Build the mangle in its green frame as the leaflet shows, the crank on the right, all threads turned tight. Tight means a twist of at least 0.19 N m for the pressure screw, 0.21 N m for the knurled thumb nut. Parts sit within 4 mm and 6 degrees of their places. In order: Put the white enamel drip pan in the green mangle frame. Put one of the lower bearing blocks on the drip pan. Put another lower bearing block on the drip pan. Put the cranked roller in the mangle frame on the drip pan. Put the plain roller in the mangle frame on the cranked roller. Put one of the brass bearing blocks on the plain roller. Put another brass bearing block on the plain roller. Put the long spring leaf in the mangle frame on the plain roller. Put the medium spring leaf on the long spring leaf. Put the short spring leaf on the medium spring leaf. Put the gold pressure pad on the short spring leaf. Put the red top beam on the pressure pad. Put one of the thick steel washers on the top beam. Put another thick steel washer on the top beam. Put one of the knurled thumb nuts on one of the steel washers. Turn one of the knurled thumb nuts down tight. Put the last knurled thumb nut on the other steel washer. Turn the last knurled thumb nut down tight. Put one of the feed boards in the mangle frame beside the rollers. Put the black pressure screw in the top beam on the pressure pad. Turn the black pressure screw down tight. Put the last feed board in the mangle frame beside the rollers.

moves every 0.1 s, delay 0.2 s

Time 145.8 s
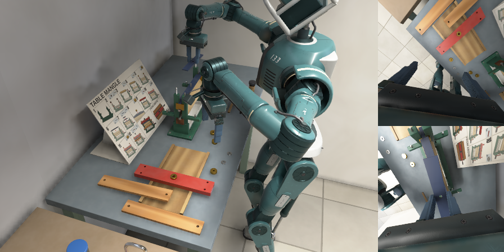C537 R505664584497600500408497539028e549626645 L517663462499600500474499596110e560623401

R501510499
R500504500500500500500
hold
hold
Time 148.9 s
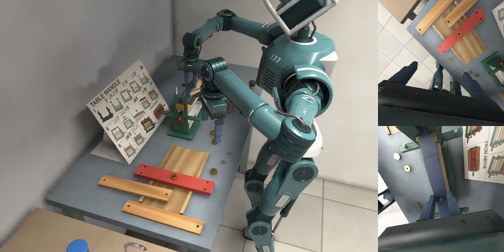C537 R501689577497600500406498534028e544637641 L517663462499600500474499596110e560623401

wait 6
R500499500500500500512
R500500500
hold
hold
hold
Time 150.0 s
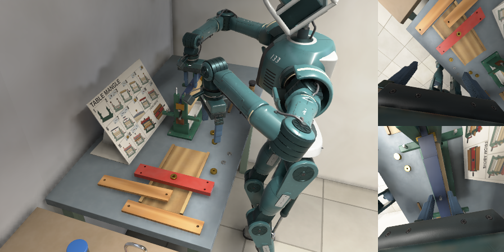C537 R501689577497600500406497534037e544637641 L517663462499600500474499596110e560623401

R500496500
R500490500
R501478500
R501467500500500500512
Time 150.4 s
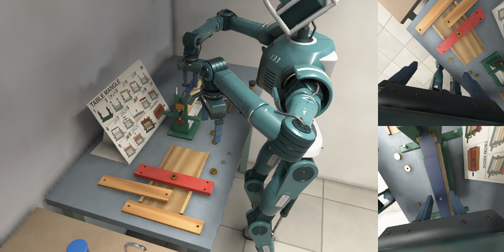C537 R501688577497600500406498534040e544636641 L517663462499600500474499596110e560623401

R514469504
R534483509
R547499514
R551512517
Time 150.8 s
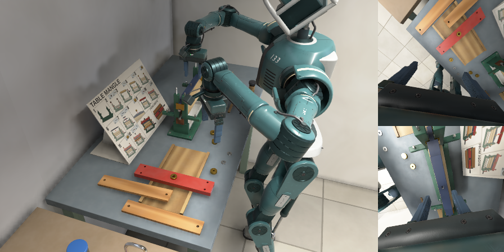C537 R505676579497600500406497534052e545632642 L517663462499600500474499596110e560623401

R549523522
R543529528
R534533535
R525534539
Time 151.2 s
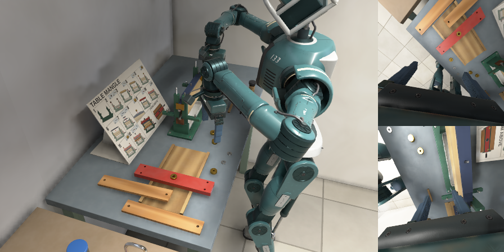C537 R526683587497600500406497534052e559634653 L517663462499600500474499596110e560623401

R519535542
R517535543
R513534546
R506531549500499500500
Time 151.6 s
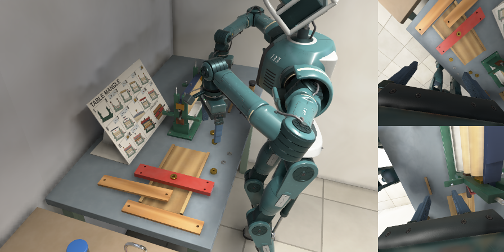C537 R536698604497600500406497534052e583639662 L517663462499600500474499596110e560623401

R498527552
R493524554
R490522553
R488522552
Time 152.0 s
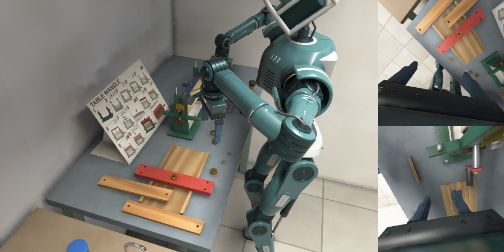C537 R538711626497600500406497533052e602638663 L517663462499600500474499596110e560623401

R489523547
R491526538
R494525523
R497521509
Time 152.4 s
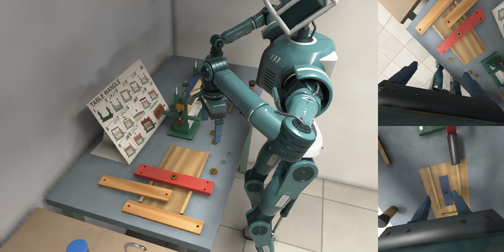C537 R533721648497600500406497533052e604638663 L517663462499600500474499596110e560623401

R499513501
R500505499
hold
hold
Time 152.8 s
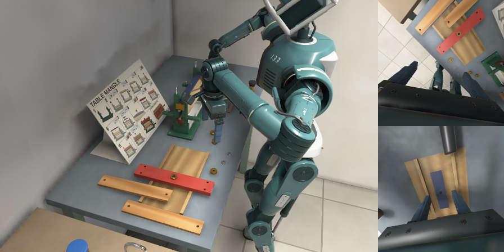C537 R532729652497600500406497533052e600640663 L517663462499600500474499596110e560623401

hold
R500500500500500501488
hold
R500500500500500500500
hold
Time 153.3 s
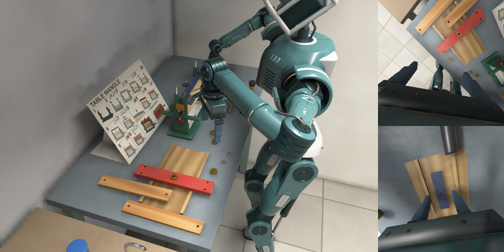C537 R532729652496600500406496533047e600640663 L517663462499600500474499596110e560623401

R499502500
R500509500
R500516499
R500515499
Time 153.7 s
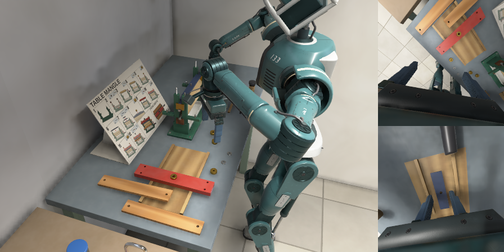C537 R532729652496600500406496533040e600640663 L517663462499600500474499596110e560623401

R499510500
hold
R500502500500500500476
hold
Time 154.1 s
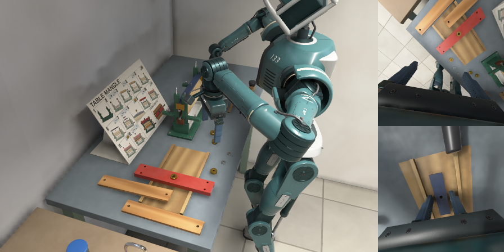C537 R532735652496600500406497533040e598641663 L517663462499600500474499596110e560623401

hold
hold
hold
hold
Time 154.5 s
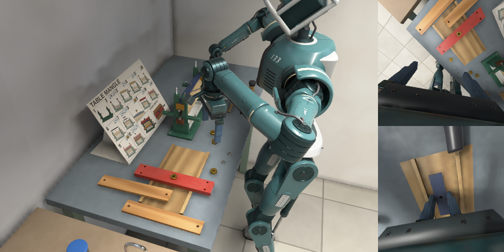C537 R532735651497600500406497533028e598641663 L517663462499600500474499596110e560623401

R499500500
R499494500
R500485500
R500470499
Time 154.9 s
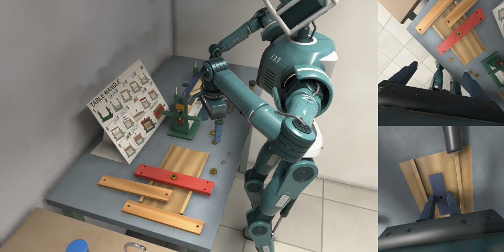C537 R532735651497600500406497533028e598641663 L517663462499600500474499596110e560623401

R500457497
R497450491
R495447486
R494446483
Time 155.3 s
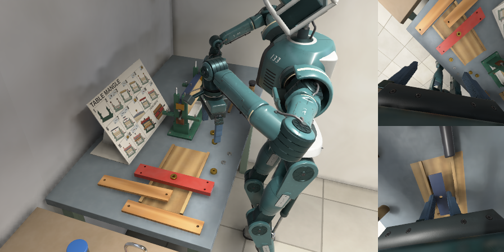C537 R532720651496600500406496533028e603638663 L517663462499600500474499596110e560623401

R493445480
R492445477
R490446473
R487454466
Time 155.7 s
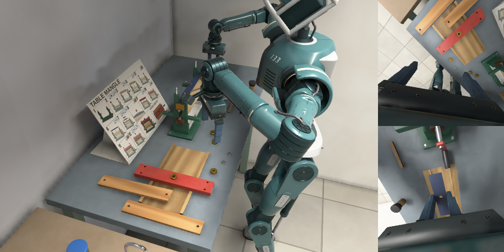C537 R530696643496600500406496533028e605637663 L517663462499600500474500596110e560623401

R484463458
R482471451e453499496 Le500500500
R481478447e449497492
R481484445e446496487
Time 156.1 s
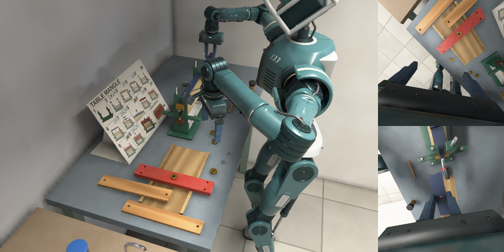C537 R524677627496600500406497533028e593637663 L517663462499600500474500596110e560623401

R480489445e445495482
R479494444499501500500
R480499444
R481505447
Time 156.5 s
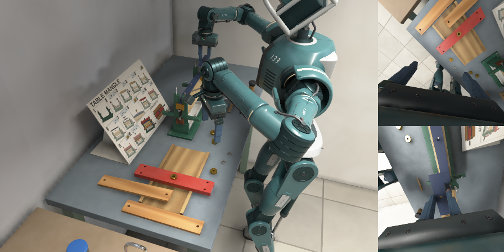C537 R516671603497600500406497533028e570636658 L517663462499600500474500596110e559624401

R483509453
R490513470
R496515489
R500510500
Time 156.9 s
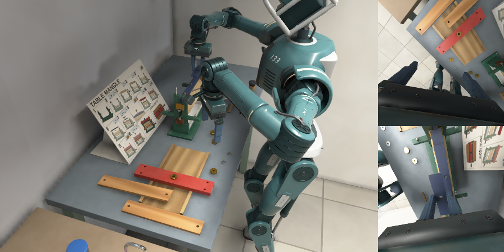C537 R508673581497600500406498533028e549636646 L517663462499600500474500596110e559623401

hold
hold
hold
hold
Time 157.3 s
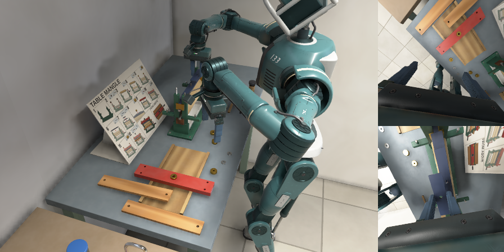C537 R508677580497600499406497534028e547637644 L517663462499600500474500596110e559624401

hold
R493502497
R486506494
R484511493500500499500
R486514493
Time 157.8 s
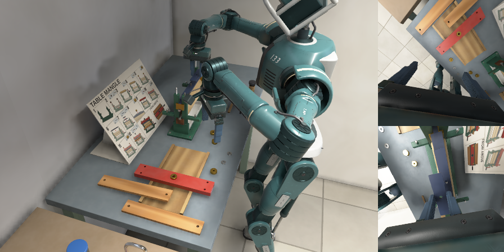C537 R507677580497600499406497534028e547638644 L517663462499600500474499596110e559624401

R492514496
R497512499
R499508500
R500506500
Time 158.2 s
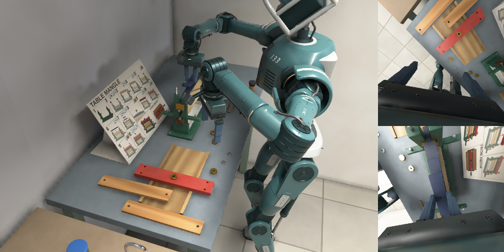C537 R501683577498600499406498534028e543640640 L517663462499600500474499596110e559624401

R501504500
R500502500
R500501500
hold
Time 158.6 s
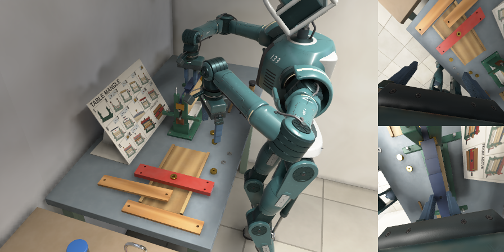C537 R501686577498600499406498534028e543641640 L517663462499600500474499596110e559624401

hold
R500502499
R500505499
R500505499
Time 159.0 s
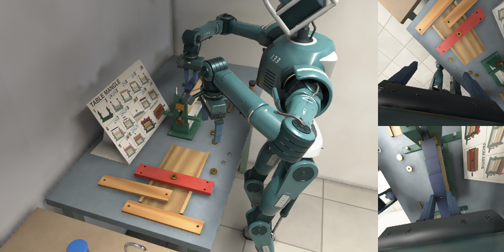C537 R501686577498600499406498534028e543641640 L517663462499600500474499596110e559624401

R500504500
hold
hold
R500501499500500500512
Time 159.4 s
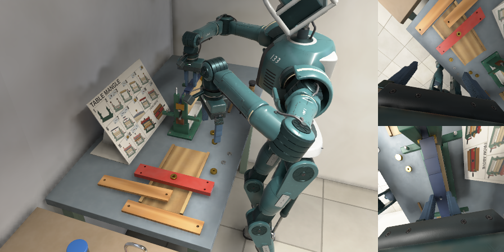C537 R501688577498600499406498534028e543642640 L517663462499600500474499596110e559624401

hold
hold
hold
R500499501
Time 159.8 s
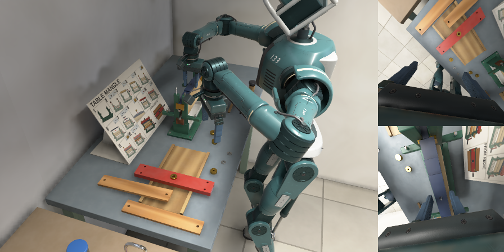C537 R501688577498600499406498534040e543642640 L517663462499600500474499596110e559624401

R500493501
R500485500
R501472499
R503464494500501500510
R512477479500510500500
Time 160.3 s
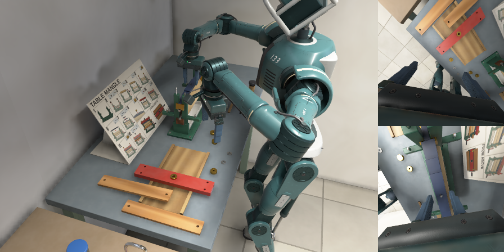C537 R501684577498600499406498534040e543641640 L517663462499600500474499596110e559624401

R521497463500520500500e485494483
R526516455500525499500
R527527455500526499500
R523539462500525500500
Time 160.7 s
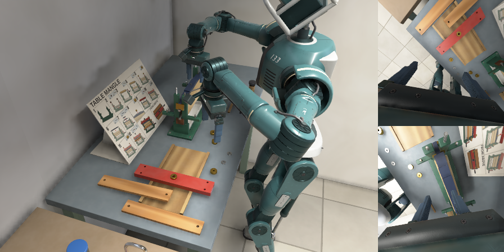C537 R507677566497600499414498552050e539637636 L517663462499600500474500596110e559623401

R519547468500525500500
R517550471499524500500
R517550471499524500500
R519547468500524500500
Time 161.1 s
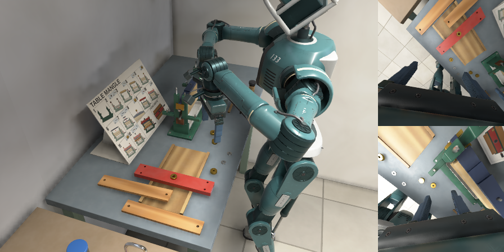C537 R517695550499600500439499580050e532644625 L517663462499600500474500596110e560623401

R520545466500525500500
R517541470499521501500
R513537478499515501500
R507530488500508500500
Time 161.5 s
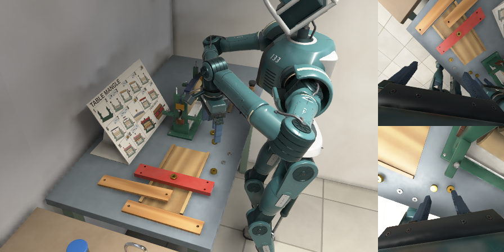C537 R525715536499600499471500596050e528657613 L517663462499600500474500596110e559623401

R502521496500503500500
R500510500
R500503501
hold
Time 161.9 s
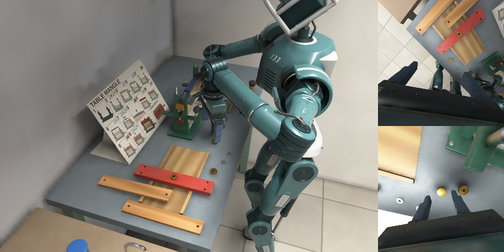C537 R527727531498600499482501598050e529666607 L517663462499600500474499596110e560623401

R500500500
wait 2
R500510500500500500488
R500520500
R500519500
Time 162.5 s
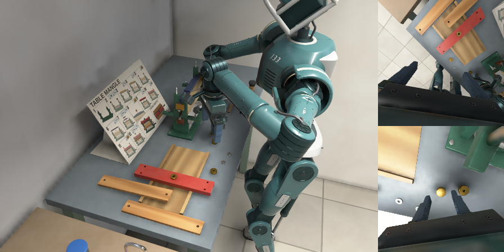C537 R527728531498600499482501598050e529666607 L517663462499600500474499596110e560623401

R500512500
R500505500
hold
hold
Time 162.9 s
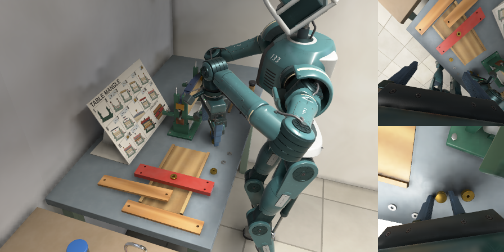C537 R527735531498600499481501598038e531670607 L517663462499600500474499596110e560623401

R500500500500500500476
hold
hold
hold
hold
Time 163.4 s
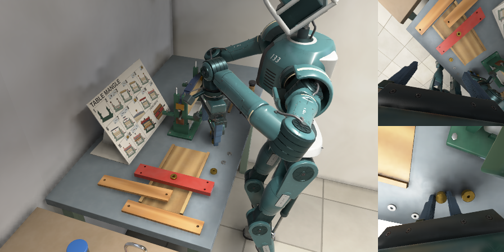C537 R527735531498600499481501598026e531670607 L517663462499600500474499596110e560623401

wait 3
R500494500
R500486500
R499474501e494485502
R498464503500501500500e493480505
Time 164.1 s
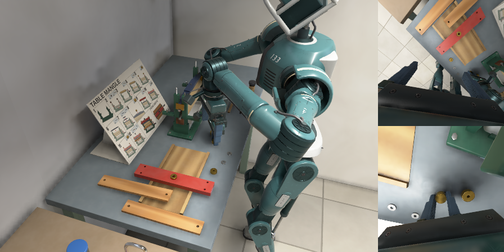C537 R527734531498600499481501598025e531669607 L517663462499600500474499596110e560623401

R494459511500507500500e496479512
R489458520500515500500
R484459528500522499500
R481462532501525499500
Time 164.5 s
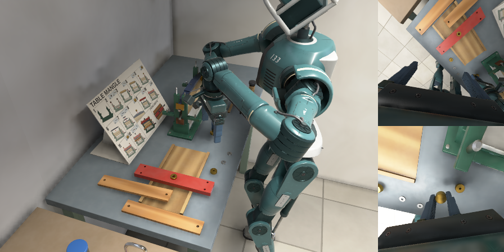C537 R526720533498600498486501599025e528662610 L517663462499600500474499596110e560623401

R480462534501525500500
R481462534500523500500
R481461534500522500500
R481462534500522500500
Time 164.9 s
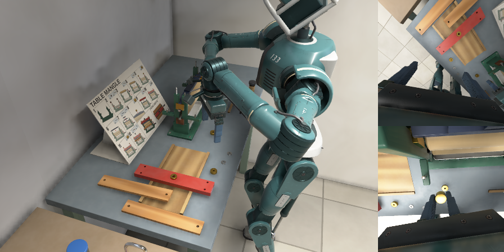C537 R518702547498600499521502598025e531653622 L517663462499600500474499596110e560623401

R480461535501524500500
R480463534501525500500e511477518
R481466533500525500500e512471518
R484474529500521500500e511477513
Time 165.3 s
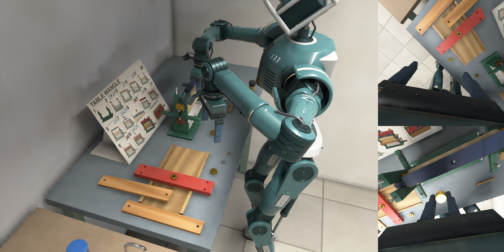C537 R510685562498600499553502585025e537645632 L517663462499600500474499596110e560623401

R490492517500512500500e507492508
R496508506500504500500e503501503
R499510501e501503501
hold
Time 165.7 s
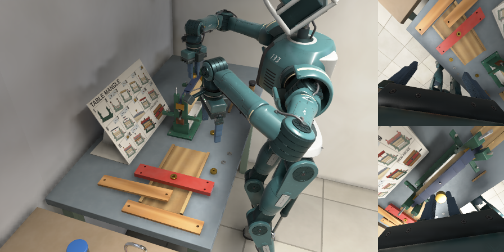C537 R504675574498600499575503566025e541636639 L517663462499600500474499596110e560623401

hold
hold
hold
R496505505
R493510510
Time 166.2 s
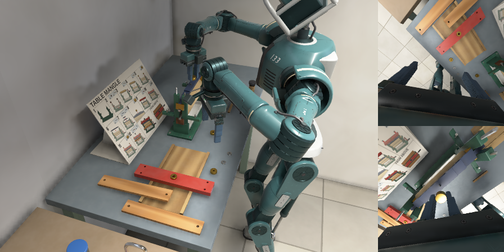C537 R504677574498600499576503565025e542637639 L517663462499600500474499596110e559623401

R494514509
R498515504
R500512501501500500500
R500507500
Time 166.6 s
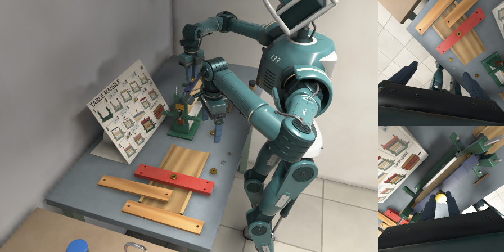C537 R501681577498600499576503565025e543639640 L517663462499600500474499596110e559623401

R500504499
R500503500
R500502500
hold
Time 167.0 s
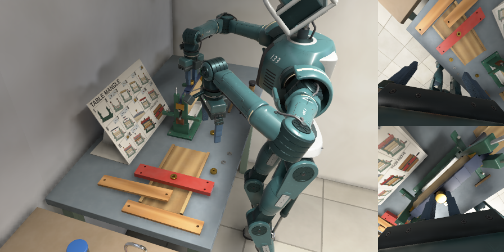C537 R501685577498600500576502565025e543641640 L517663462499600500474499596110e559623401

hold
R500502500
R500503499
hold
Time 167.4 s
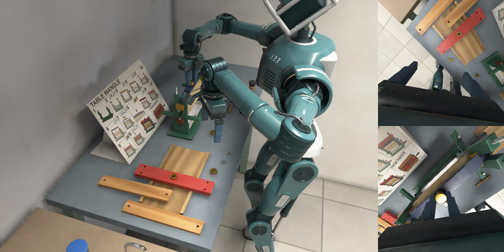C537 R501685577498600500576502565025e543641640 L517663462499600500474499596110e559623401

hold
R500501500500500500512
hold
hold
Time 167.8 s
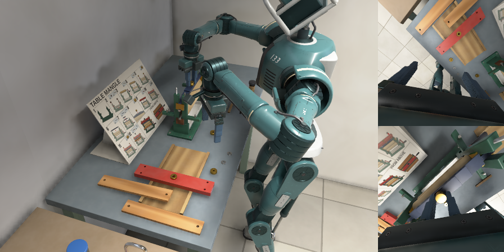C537 R501686577497600500576502565025e543641640 L517663462499600500474499596110e559623401

R500500500
R500499500 L499501500500499500472
R500494500 L497505501499493501500
R500486501 L494510502499486502500
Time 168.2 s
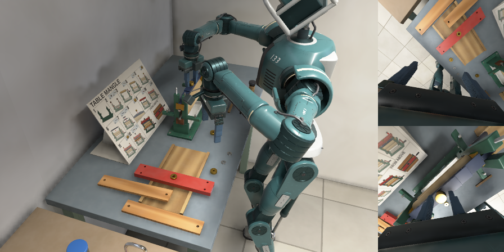C537 R501686577497600500576502565037e543641640 L517663462499600500474499596110e559624401

R500475501 L489516503498478502500
R503466503500499500500 L486520504498472503500
R512467513500494500500 L485521504498470504500
R523472525500489500500 L486521503497470503500e487497507
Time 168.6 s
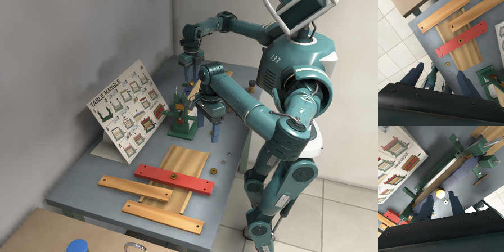C537 R501678577497600500576502565037e543639640 L513668463497600497450501587082e557624402

R531479534500485500500 L487519504497470503500e486495508
R534484538500483499500 L487518504497470504500
R535487539500483499500 L486521504497469503500
R534488537500484499500 L485524504497470502500
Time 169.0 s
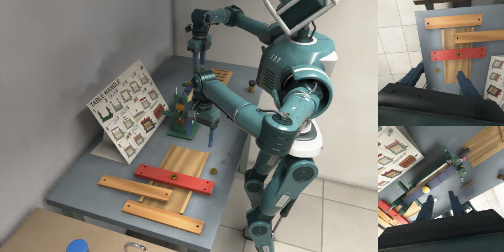C537 R512667589497600500563502578037e552634648 L507677465495599491417501555082e551623405

R528489531500486499500 L485524504496470502500
R521492523500489500500 L486522504496470501500
R511496512 L486521504496470500500e480501516
R504499504 L487522504496469500500e480501518
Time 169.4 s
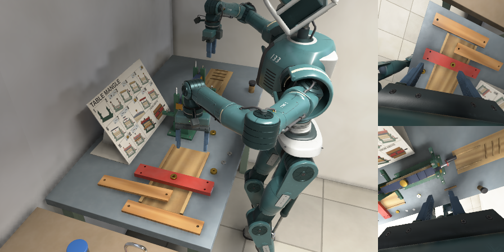C537 R525662603497600499544502590037e570634658 L501687466498599484401500513082e543623411

L486523504496470500500e480503519
L486524505496470499500
L488521505497470498500
L489520505497469498500
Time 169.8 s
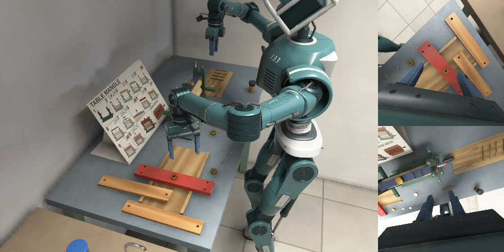C537 R527661605497600499542502591037e575634660 L495697468508597479406500467082e534625419

L489519505497469498500
L489520506497470497500
L488521506498470497500
L489521506498472498500
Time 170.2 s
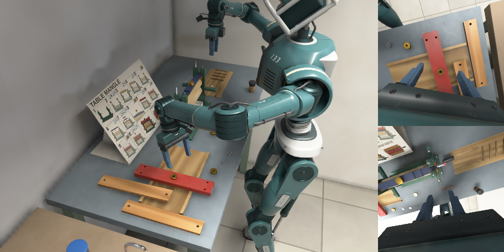C537 R527661605497600499542502591037e575634659 L490706471521596481431501428082e527629427

L491523505498478498500
L493524503498485499500
L496522502499492500500
L498518501
